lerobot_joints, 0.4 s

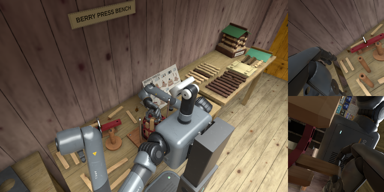R joints 32 26 -23 122 145 -103 -123, 253 27 234, -52 82 -24, -85 -50 17, 10, tips 17 27 108, 25 63 110, 6 45 64, -14 43 56. L joints -38 73 102 123 112 -114 16, 239 481 420, 0 0 -100, -100 0 0, 96, tips 17 13 122, 29 -106 123, 6 -107 125, -18 -107 121. Torso joints 643. Base. Camera -247 521 1057, 57 -49 -66, -66 -75 -1
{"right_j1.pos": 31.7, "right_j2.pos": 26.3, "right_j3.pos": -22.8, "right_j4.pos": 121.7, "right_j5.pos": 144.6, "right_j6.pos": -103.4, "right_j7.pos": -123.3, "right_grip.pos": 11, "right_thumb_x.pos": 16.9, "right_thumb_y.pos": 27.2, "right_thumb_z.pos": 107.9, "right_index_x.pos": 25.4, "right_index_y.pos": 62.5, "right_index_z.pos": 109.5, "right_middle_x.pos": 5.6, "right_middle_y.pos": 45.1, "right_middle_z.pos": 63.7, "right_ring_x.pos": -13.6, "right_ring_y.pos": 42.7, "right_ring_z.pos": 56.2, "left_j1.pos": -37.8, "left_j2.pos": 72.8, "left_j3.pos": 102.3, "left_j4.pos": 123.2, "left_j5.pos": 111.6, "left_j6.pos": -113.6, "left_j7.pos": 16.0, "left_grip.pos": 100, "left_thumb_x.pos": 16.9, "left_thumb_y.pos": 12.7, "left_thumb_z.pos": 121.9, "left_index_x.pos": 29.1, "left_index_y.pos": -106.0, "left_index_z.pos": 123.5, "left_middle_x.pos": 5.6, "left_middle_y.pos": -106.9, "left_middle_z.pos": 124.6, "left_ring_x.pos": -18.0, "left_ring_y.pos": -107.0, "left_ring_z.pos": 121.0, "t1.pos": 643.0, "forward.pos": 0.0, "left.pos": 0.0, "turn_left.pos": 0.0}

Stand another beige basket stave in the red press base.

{"right_j1.pos": 30.1, "right_j2.pos": 27.5, "right_j3.pos": -25.6, "right_j4.pos": 121.8, "right_j5.pos": 140.0, "right_j6.pos": -104.8, "right_j7.pos": -125.2, "right_grip.pos": 0, "right_thumb_x.pos": 20.4, "right_thumb_y.pos": 42.3, "right_thumb_z.pos": 101.7, "right_index_x.pos": 24.4, "right_index_y.pos": 47.2, "right_index_z.pos": 100.9, "right_middle_x.pos": 5.6, "right_middle_y.pos": 45.1, "right_middle_z.pos": 63.6, "right_ring_x.pos": -13.4, "right_ring_y.pos": 42.8, "right_ring_z.pos": 56.1, "left_j1.pos": -37.8, "left_j2.pos": 72.9, "left_j3.pos": 102.3, "left_j4.pos": 123.2, "left_j5.pos": 111.6, "left_j6.pos": -113.6, "left_j7.pos": 16.1, "left_grip.pos": 100, "left_thumb_x.pos": 16.9, "left_thumb_y.pos": 12.7, "left_thumb_z.pos": 121.9, "left_index_x.pos": 29.1, "left_index_y.pos": -106.0, "left_index_z.pos": 123.5, "left_middle_x.pos": 5.6, "left_middle_y.pos": -106.9, "left_middle_z.pos": 124.6, "left_ring_x.pos": -18.0, "left_ring_y.pos": -107.0, "left_ring_z.pos": 121.0, "t1.pos": 642.6, "forward.pos": 0.1, "left.pos": 0.0, "turn_left.pos": 0.0}
